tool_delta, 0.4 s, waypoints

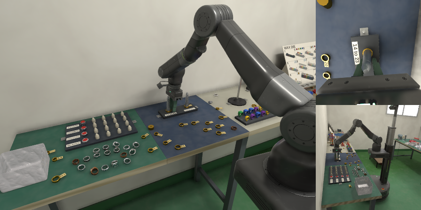R 67 529 959, -8 100 -3, -39 0 92, 24. Base. Camera 1358, -2 47 88, 100 3 0

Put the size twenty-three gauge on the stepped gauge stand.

R501500487500500500500 B500500500
